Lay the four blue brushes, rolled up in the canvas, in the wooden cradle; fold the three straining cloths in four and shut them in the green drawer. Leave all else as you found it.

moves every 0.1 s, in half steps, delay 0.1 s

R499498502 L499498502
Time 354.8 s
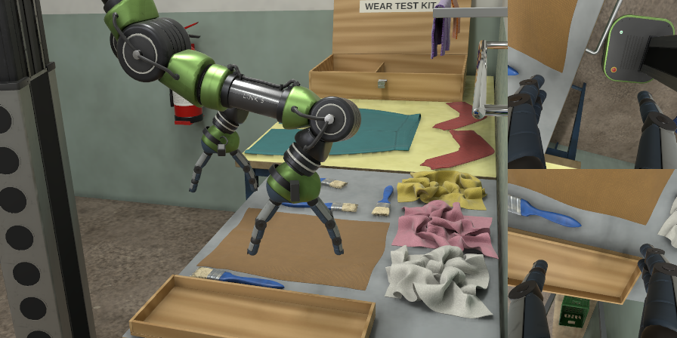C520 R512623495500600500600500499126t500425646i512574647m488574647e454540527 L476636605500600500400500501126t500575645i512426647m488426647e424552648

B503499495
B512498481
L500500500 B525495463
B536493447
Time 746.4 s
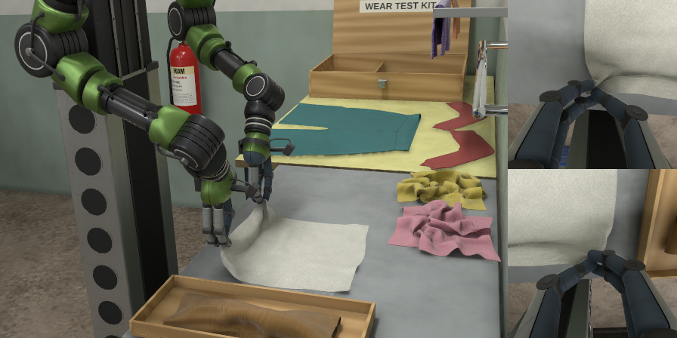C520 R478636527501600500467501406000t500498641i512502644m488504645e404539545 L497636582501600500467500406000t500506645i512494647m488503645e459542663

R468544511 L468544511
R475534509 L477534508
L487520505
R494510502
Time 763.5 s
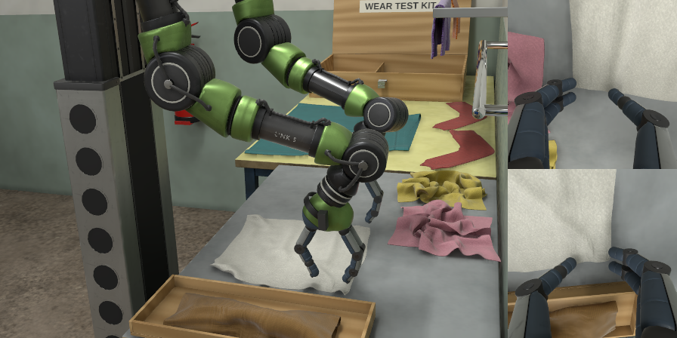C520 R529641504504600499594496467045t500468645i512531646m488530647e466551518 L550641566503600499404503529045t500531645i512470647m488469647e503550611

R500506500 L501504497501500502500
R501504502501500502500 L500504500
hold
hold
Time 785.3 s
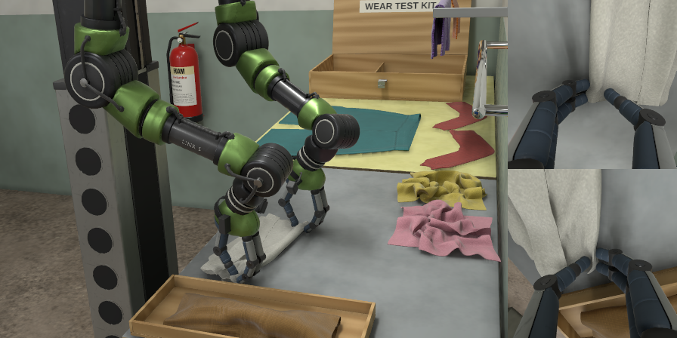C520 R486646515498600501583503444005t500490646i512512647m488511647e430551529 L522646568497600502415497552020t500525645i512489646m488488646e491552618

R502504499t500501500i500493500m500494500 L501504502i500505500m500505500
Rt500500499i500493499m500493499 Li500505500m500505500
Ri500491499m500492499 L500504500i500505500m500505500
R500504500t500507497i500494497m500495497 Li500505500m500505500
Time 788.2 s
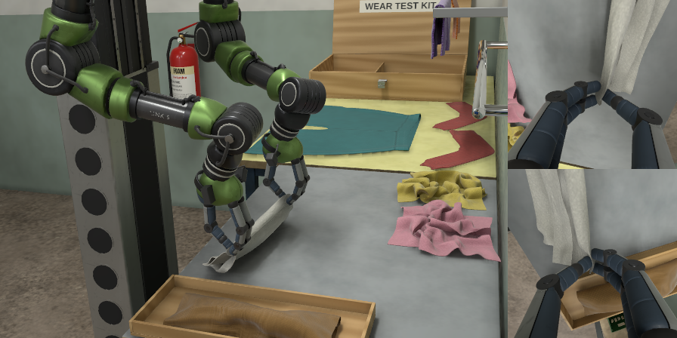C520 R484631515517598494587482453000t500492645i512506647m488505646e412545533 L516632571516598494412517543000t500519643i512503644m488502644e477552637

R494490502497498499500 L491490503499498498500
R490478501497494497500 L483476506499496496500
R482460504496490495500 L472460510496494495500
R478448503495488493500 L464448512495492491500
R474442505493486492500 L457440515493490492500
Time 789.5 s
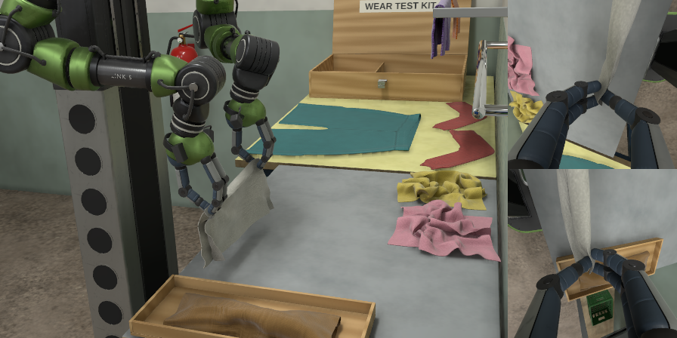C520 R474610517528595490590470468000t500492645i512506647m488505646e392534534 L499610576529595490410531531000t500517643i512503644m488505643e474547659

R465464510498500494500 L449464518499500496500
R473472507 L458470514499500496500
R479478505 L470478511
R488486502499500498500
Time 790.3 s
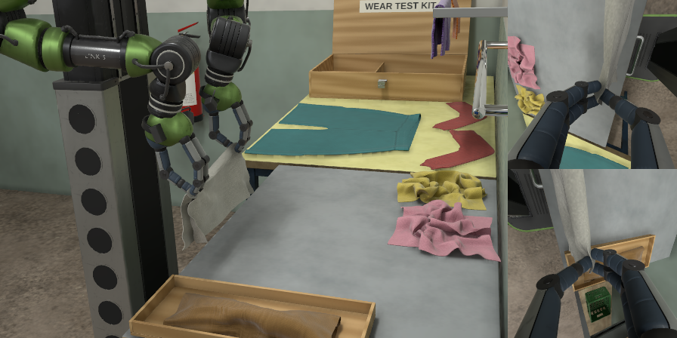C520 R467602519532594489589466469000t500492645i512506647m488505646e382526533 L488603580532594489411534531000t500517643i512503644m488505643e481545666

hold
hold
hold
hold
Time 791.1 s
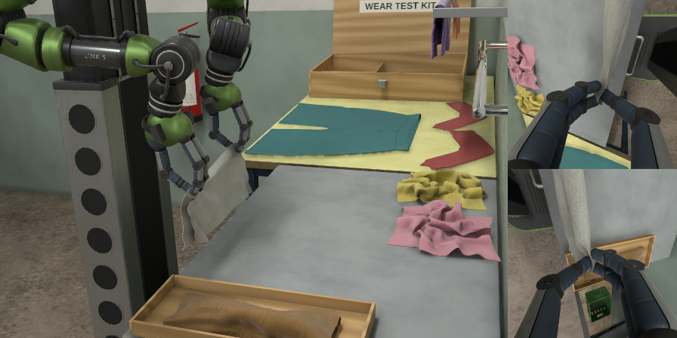C520 R467602519532594489589466469000t500492645i512506647m488505646e382525533 L488603580532594489411534531000t500517643i512503644m488505643e481545666

hold
hold
hold
hold
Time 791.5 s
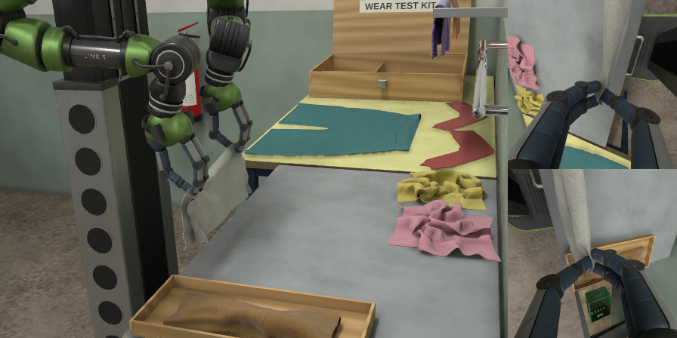C520 R467602519532594489589466469000t500492645i512506647m488505646e382526533 L488603580532594489411534531000t500517643i512503644m488505643e481545666

hold
hold
hold
hold
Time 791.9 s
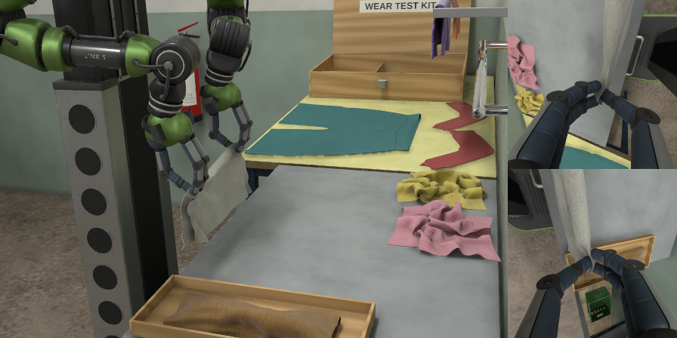C520 R467602519532594489589466469000t500492645i512506647m488505646e382526533 L488603580532594489411534531000t500517643i512503644m488505643e481545666

hold
hold
R500510500501500502500 L500510500501500502500
R502522499501500504500 L500522500501500504500
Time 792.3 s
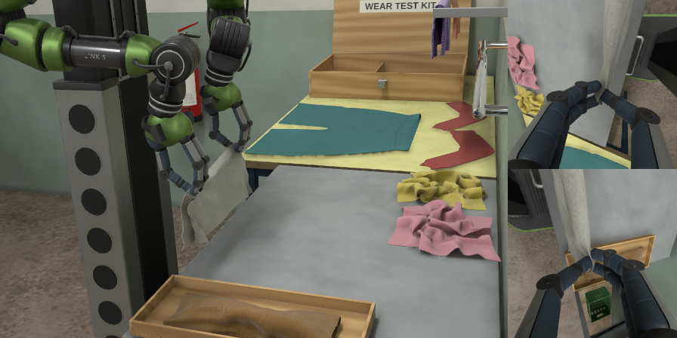C520 R467603519532594489589466469000t500492645i512506647m488505646e382526533 L488603580532594489411534531000t500517643i512503644m488505643e481545666

R506540498503500508500 L504538499503500508500
R509550497503500509500 L509548497503500509500
R518554492504500511500 L520552495503500509500
R528552488504500511500 L528552490503500509500
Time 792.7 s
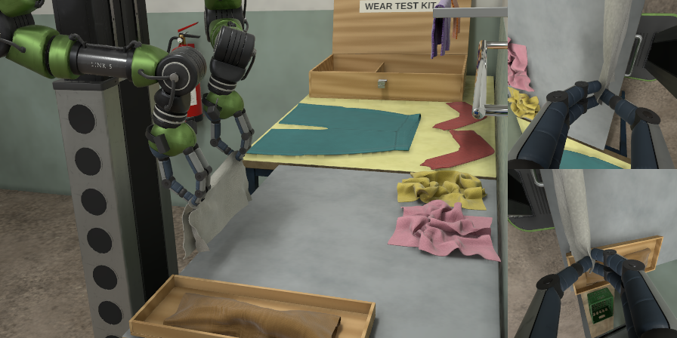C520 R468609519529595490590470469000t500492645i512506647m488505646e385528534 L489608580528595490410530531000t500517643i512503644m488505643e480545665

R535550486503500509500 L536550488503500509500
R540548486503500509500 L540548486503500509500
R539548484501500508500 L540546486503500509500
R541546484501500508500 L540546488503500508500
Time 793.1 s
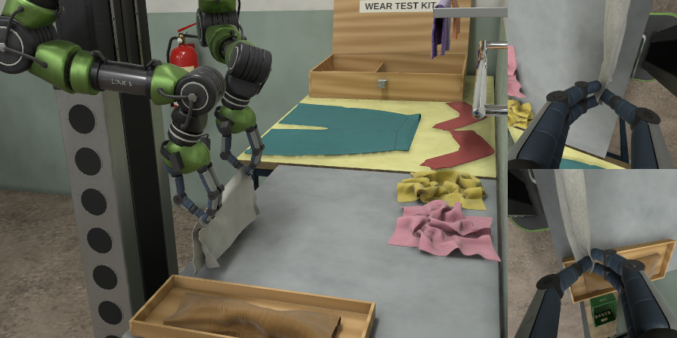C520 R473617517523597492592475468000t500492645i512506647m488505646e394535535 L494617578523597492408525532000t500517643i512503644m488505643e475547660

R539546484503500508500 L540546488505500507500
R540546486503500509500 L540548488505500507500
R542546486503500509500 L540546486503500509500
R542546486503500509500 L542546486503500509500
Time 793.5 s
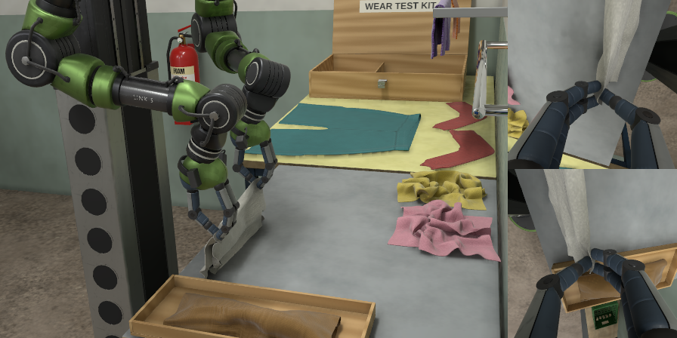C520 R479624515519598493593480468000t500492645i512506647m488505646e404541534 L500624576519598494407520532000t500517643i512503644m488505643e473549652

R543544485503500509500 L542544486503500509500
R542544486504500511500 L543544485503502509500
R543544485504500511500 L542544487504502511500
R543544485504500511500 L542544487504500511500
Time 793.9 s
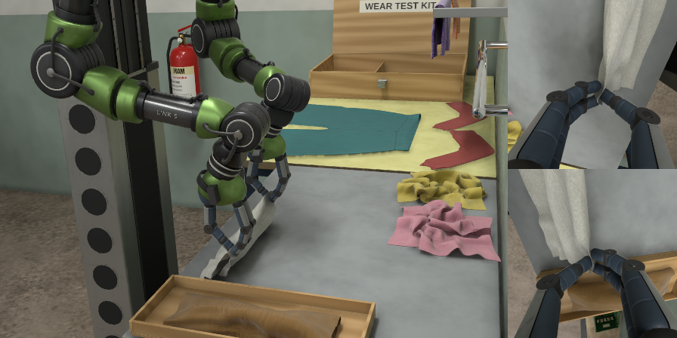C520 R486631513513599495594486468000t500492645i512506647m488505646e414547532 L507631573513599495406514532000t500517643i512503644m488505643e475551644

R543544483504500511500 L542544487504500511500
R541542484504500511500 L543542485504500511500
R537540485504500511500 L540540486506500511500
R534534488504500511500 L536534488505500509500
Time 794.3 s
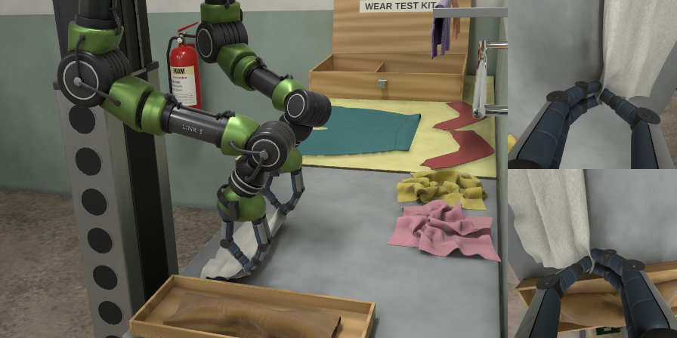C520 R492639510507600498594493467000t500492645i512506647m488505646e426550529 L513638571507600497406507533000t500517643i512503644m488505643e479553634

R528528490 L529528492505500507500
R521520493500500506500 L521520495502500506500
R511512496 L512512498
hold
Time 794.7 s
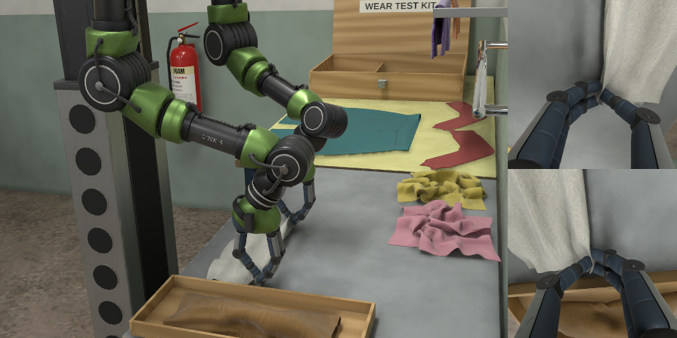C520 R497643509502600499594498467000t500492645i512506647m488505646e436552526 L518643569502600500406502533000t500517643i512503644m488505643e484553627

hold
R498500501500500500500
hold
hold
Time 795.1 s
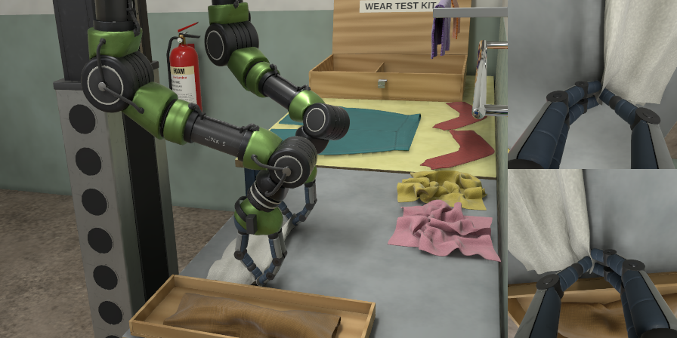C520 R497644509502600499594498467000t500492645i512506647m488505646e437552526 L518643569502600500405502533000t500517643i512503644m488505643e485553625

R500498500t500519489i500485492m500486492 L500500500t500486495i500509495m500507496
R502498499t500505496i500499497m500499497 L502500499t500495499i500494500m500492501
R506498498t500488500i500514500m500514500 L504500499t500505502i500483502m500479503
R508500497t500481501i500518501m500519501 L506498500t500510503i500478502m500474503
R508500497t500481501i500518501m500519501 L508498497t500511502i500479501m500476502
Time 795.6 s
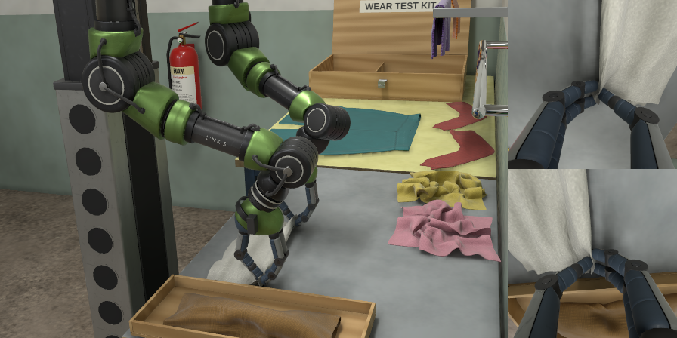C520 R498644508502600499594498467000t500491644i512509646m488508645e438553526 L519644569502600500406502533002t500516643i512497645m488497645e485553625

R509498497t500490500i500510500m500510500 L509498497t500506501i500485501m500486501
R509498497t500497500 L509498497t500502500m500494500
R509498497i500501500 L509498497
R509498497 L509496497
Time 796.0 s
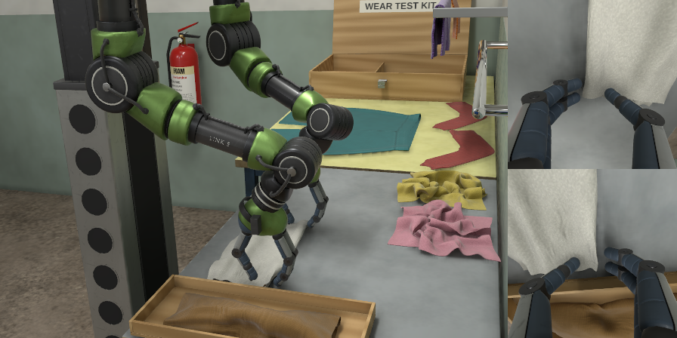C520 R499644508502600499594498467034t500474645i512525647m488525646e440553525 L521643569502600500406502533033t500526646i512476647m488475647e486553624

R509496497 L511496496
R511492496 L511492496
R513488495 L513490495
R516480497 L513480495
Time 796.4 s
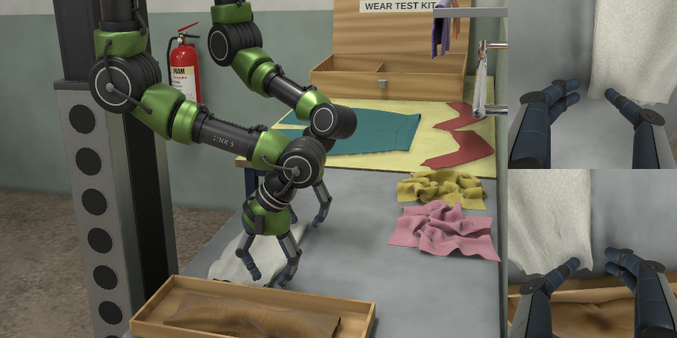C520 R501643507501600499594498467035t500474645i512525647m488525646e441553525 L522643568502600500406502533034t500526646i512475647m488475647e487553623

R516474497 L516474497
R510476499 L510476499
hold
L500494500
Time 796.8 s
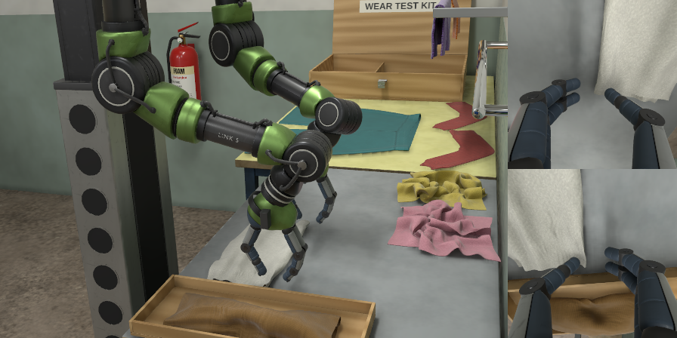C520 R504640506502600499594498467035t500474645i512525647m488525646e442553524 L525640567502600500406502533034t500526646i512475647m488475647e488553622

R498498501
hold
hold
R505494502499508498500t500497500i500503500m500503500 L505494502499492498500t500503500i500497500m500497500
R510488505501518496500 L511488507497484497500
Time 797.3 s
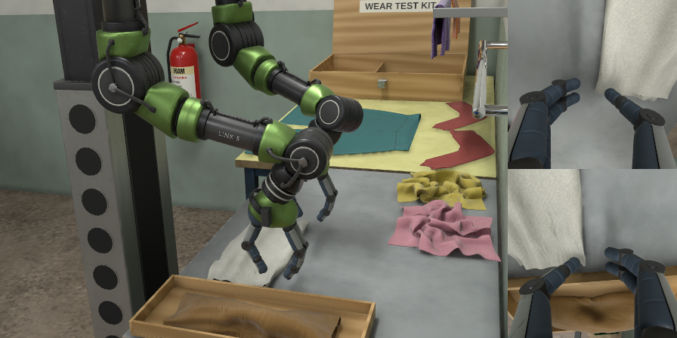C520 R504639506502600499594498467035t500474645i512525647m488525646e442553524 L525639567502600500406502533034t500526646i512475647m488475647e488553622

R520478508500530494500t500498500i500502500 L520480510496472495500
R525474510501538491500 L526476514496462495500
R531472515500544489500 L533474516495456493500
R534474518500546487500 L536474519495454493500
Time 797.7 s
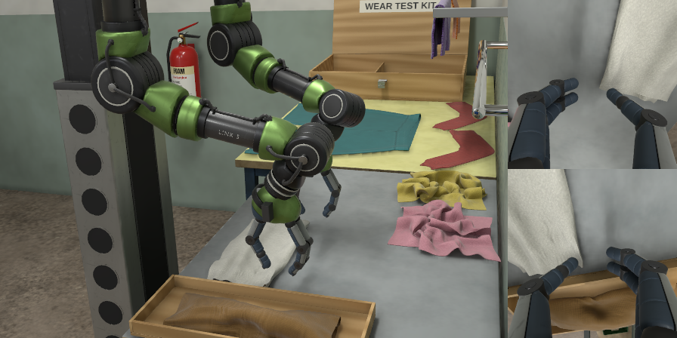C520 R507637507504600499589496456040t500471645i512528647m488528646e442553525 L528637568504600498402504521040t500529646i512472647m488472647e486553624

R540478522499546492500 L541478522496454495500
R544482529501546496500 L546482522495454498500
R550486535503548497500 L551488525496452499500
R554492540504548499500 L554492528496452501500
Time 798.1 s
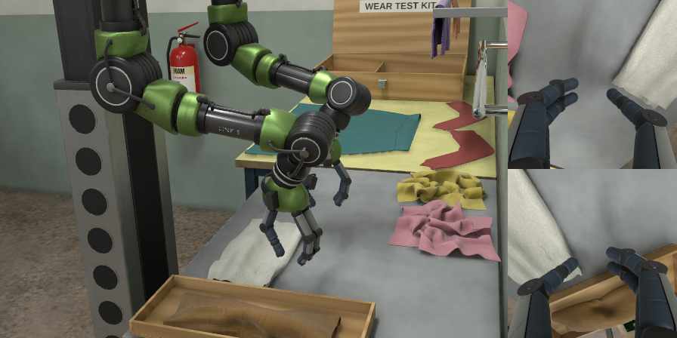C520 R513633510508600497575491435040t500471645i512528647m488528646e442553525 L534633571507600498400507496040t500529646i512472647m488472647e484553626

R556494544504548501500 L559496528498452501500
R557496548504548501500 L559496530499452503500
R557496548504548501500 L559498530499452503500
R557496548504548501500 L559496530499452503500
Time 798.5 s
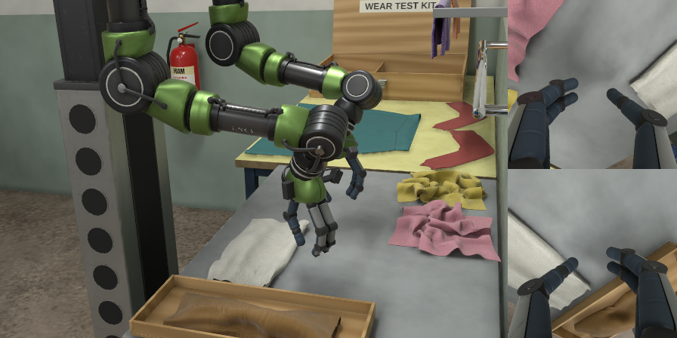C520 R522632517507600496555493417040t500471645i512528647m488528646e446553523 L543632575507600498405506470040t500529646i512472647m488472647e486553626

R557496548504548501500 L559496530499452503500
R557496548506548500500 L559496530499452503500
R557496548506548500500 L559496530499452503500
R557498548506548500500 L559498528498452501500
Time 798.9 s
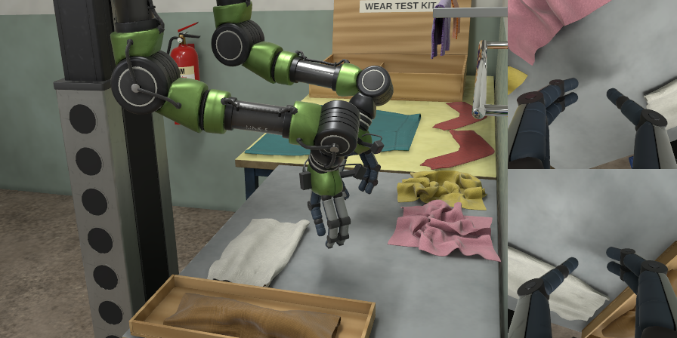C520 R531632524506600496532495405040t500471645i512528647m488528646e451553522 L553632580505600499416504446040t500529646i512472647m488472647e489553625

R557496548504548501500 L559498528498454501500
R556496546504546501500 L559498528498454501500
R553496543504544501500 L556496527499456503500
R547498539504538501500 L547498526499460503500
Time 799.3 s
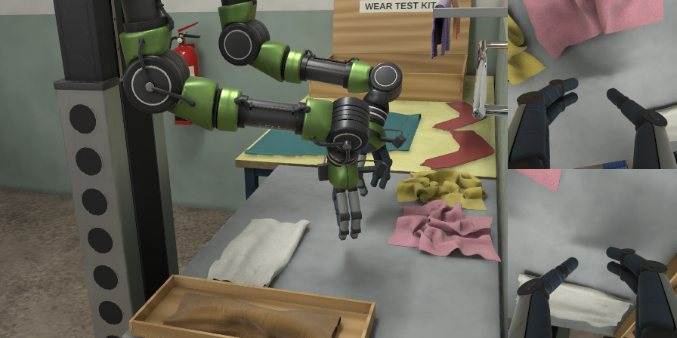C520 R540632532504600498506497400040t500471645i512528647m488528646e456553522 L563632584504600499433502426040t500529646i512472647m488472647e493553624

R536498532504532501500 L539496520499468503500
R528498524502524499500 L529498515500476500500
L516498509500486500500
R506498506
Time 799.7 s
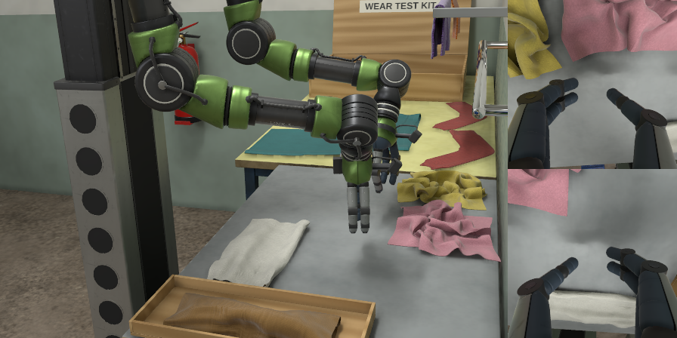C520 R547631537503600499487499401040t500471645i512528647m488528646e460552523 L570632588503600499448500414040t500529646i512472647m488472647e497552624

hold
hold
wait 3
L497498499
hold
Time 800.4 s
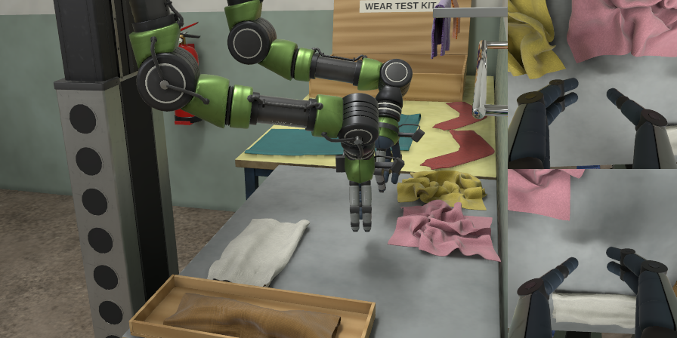C520 R548631538503600499484499401040t500471645i512528647m488528646e460552523 L571631588503600499451501413040t500529646i512472647m488472647e497552624

hold
R508500506500504500500t500499500i500501500m500501500 L503500497500498500500t500497500i500502500m500502500
R519504512501506502500 L511502496500494500500t500494499i500505499m500504499
R533506522501510502500 L521506493500490500500t500498500i500502500m500502500
R543508527503512501500 L527508493501488502500
R551510531503514501500 L529510492501486502500
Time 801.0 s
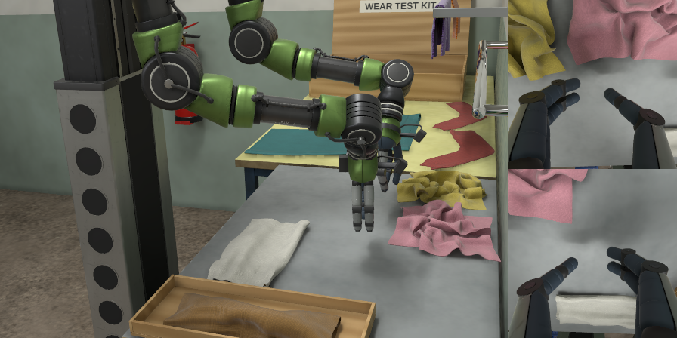C520 R551632540502600499481499402041t500470645i512528647m488529646e463552523 L572632588503600499453501412033t500525645i512475646m488475646e498552624

R554510534503514501500 L532510493499484503500t500501500
R554510534501516502500 L532510493499484503500
R555510536501516502500 L531510491501484502500
R555510536501516502500 L531510491501484502500
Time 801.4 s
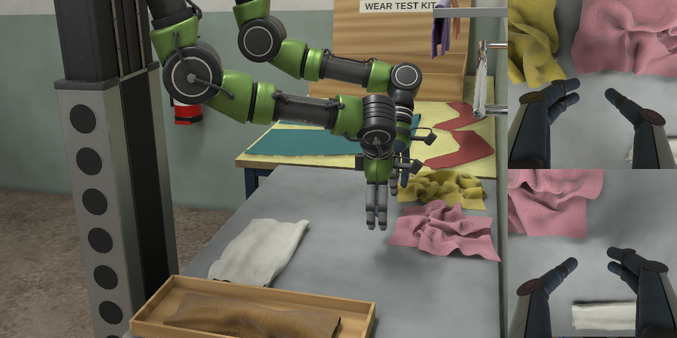C520 R559634545501600500474500403041t500470645i512529647m488529646e472550524 L577634587501600499460500408035t500527645i512474647m488474647e504551622

R554512534503514501500 L528512490501486502500
R546518528502512499500 L525518493500488500500
R534524520502510499500 L519524493500490500500
R519526512 L511526496
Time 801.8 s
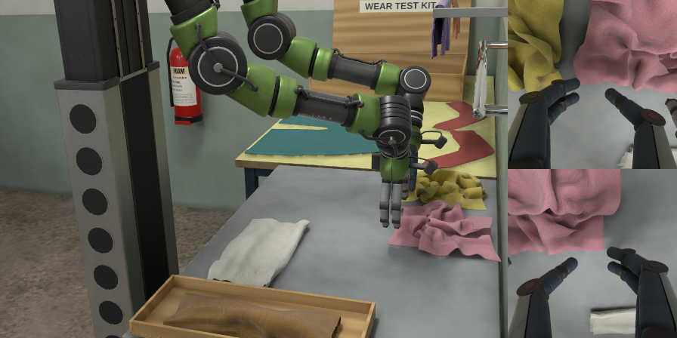C520 R568636550500600500466500406041t500470645i512529647m488529646e482546526 L583636585500600500468500405035t500527645i512474647m488474647e509549621

R508522506 L506522498
R501514502 L500514500
R498506501
L496502499
